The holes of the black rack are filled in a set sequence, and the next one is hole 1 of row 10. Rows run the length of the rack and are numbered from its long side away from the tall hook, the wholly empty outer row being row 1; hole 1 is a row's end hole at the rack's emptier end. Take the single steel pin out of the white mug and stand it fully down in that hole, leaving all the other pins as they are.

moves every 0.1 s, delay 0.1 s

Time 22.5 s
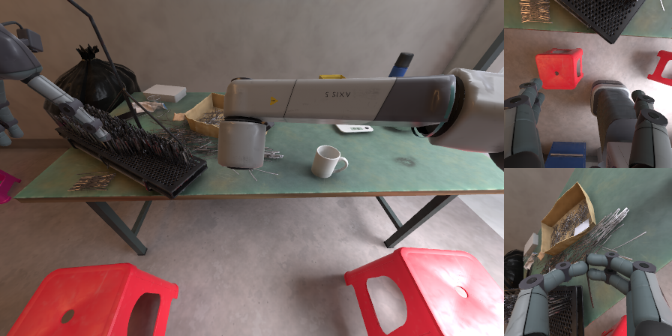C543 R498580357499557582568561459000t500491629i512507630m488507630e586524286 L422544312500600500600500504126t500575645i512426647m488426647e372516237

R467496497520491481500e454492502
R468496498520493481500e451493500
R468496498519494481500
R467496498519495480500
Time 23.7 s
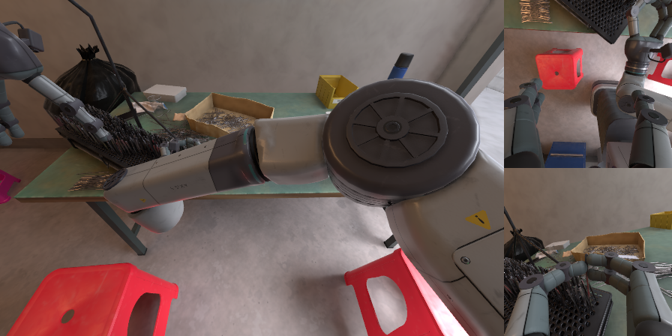C543 R456581359499500600599515501000t500490630i512507630m488506629e536529282 L422544312500600500600500504126t500575645i512426647m488426647e372516238

hold
hold
hold
hold
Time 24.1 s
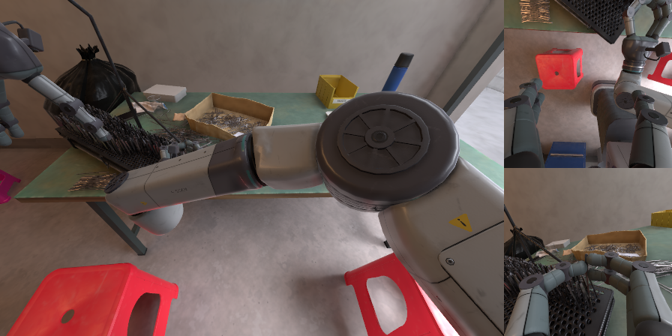C543 R455583359498500600599516502000t500490630i512507630m488506630e535531282 L422544312500600500600500504126t500575645i512426647m488426647e372516238

hold
hold
R502498500
R503498500500500499500
hold
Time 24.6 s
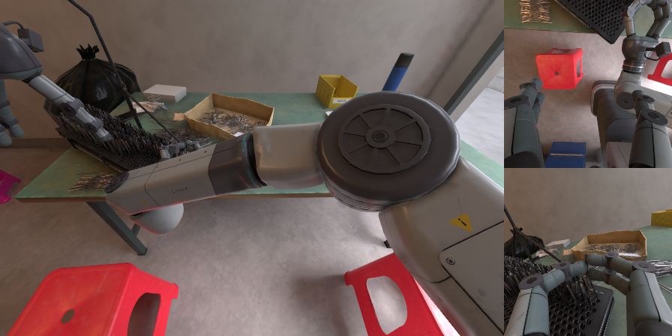C543 R455583359498500600599516502000t500490630i512507630m488506630e535531283 L422544312500600500600500504126t500575645i512426647m488426647e372516238

R501498499500500500500
hold
hold
R501500499503500500500
R500501499505500499500e496512501
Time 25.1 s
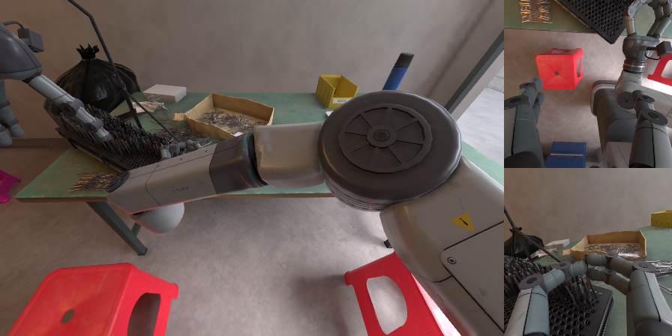C543 R456582359498500600599515502000t500490630i512507630m488506630e535531283 L422544312500600500600500504126t500575645i512426647m488426647e372516238

R500502499
R501501499
R502500499
Rt500504498m500498500
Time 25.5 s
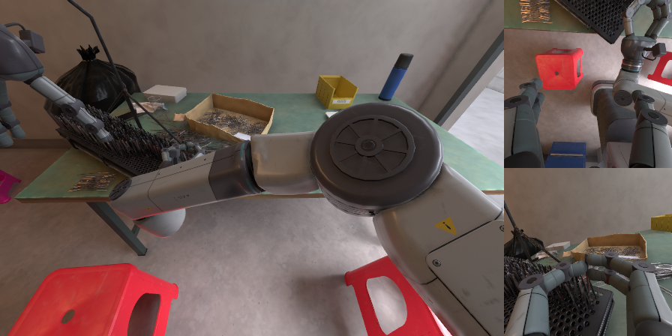C543 R455584360498496600599514502000t500490630i512507630m488506630e534534283 L422545312500600500600500504126t500575645i512426647m488426647e372516238

hold
hold
hold
R500500499501501500500i500498499m500496498
